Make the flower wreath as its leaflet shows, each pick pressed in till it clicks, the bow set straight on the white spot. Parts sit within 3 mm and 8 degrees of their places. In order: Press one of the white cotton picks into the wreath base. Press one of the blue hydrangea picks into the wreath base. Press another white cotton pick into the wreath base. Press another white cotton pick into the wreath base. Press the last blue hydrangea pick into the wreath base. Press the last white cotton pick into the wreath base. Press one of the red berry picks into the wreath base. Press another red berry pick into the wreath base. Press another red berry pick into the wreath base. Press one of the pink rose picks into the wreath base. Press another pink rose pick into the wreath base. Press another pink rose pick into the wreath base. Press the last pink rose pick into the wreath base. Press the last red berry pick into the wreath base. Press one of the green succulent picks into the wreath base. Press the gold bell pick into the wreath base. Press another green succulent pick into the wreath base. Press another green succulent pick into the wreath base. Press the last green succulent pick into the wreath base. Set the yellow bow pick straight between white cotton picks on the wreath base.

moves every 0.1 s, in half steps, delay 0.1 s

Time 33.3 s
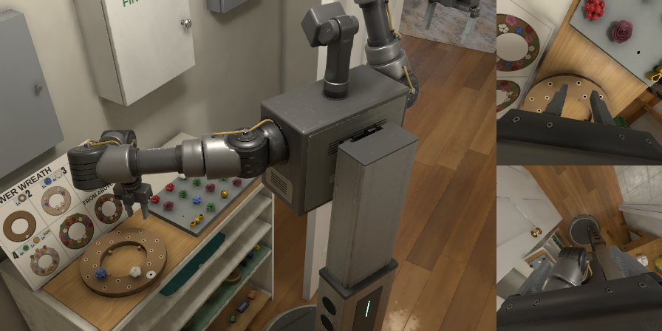C538 R631636563490599496561503420110e571585570 L403772536500600500597500476043e399677482

L548500604e510500608
L548500602e516498608
L548498604
L546498604
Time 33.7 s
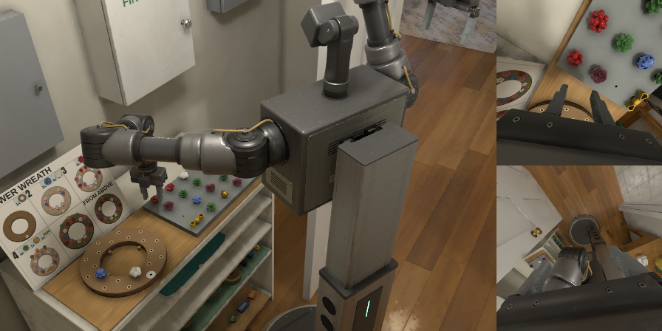C538 R631636563490599496561503420110e571585570 L413772557500600500597500476043e401677503

L546500604
L546500604
L546504602
L546510602
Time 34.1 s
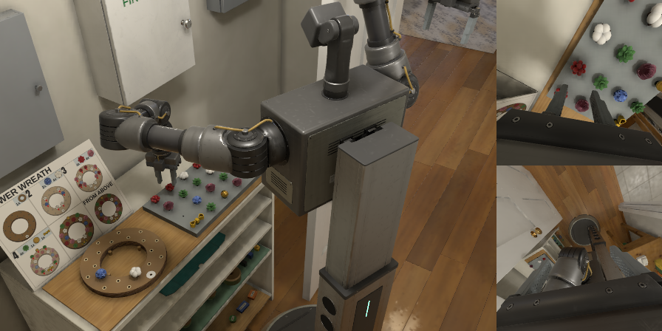C538 R631636563490599496561503420110e571585570 L422772577500600500597500476043e408679524

L540516590e554510585
L533522574e550512572
L522524550
L513524527
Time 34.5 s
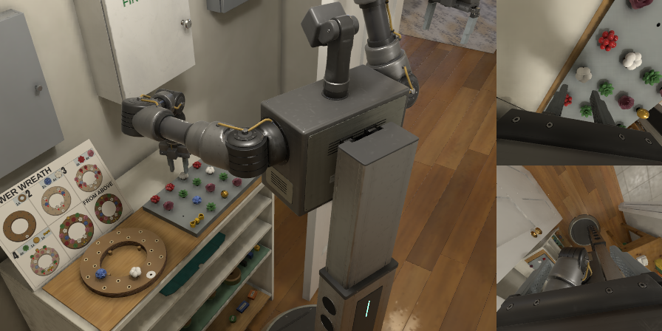C538 R631637564490599496561503420110e571585569 L430775596500600500597500476043e418681542

L504514509
L500506502
hold
L500500500
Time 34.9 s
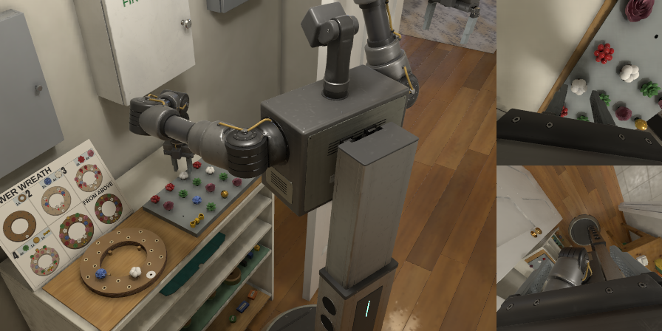C538 R631636563490599496561503420110e571585569 L431778599500600500597500476043e421684545

hold
L500508500
L500528498
L500542498
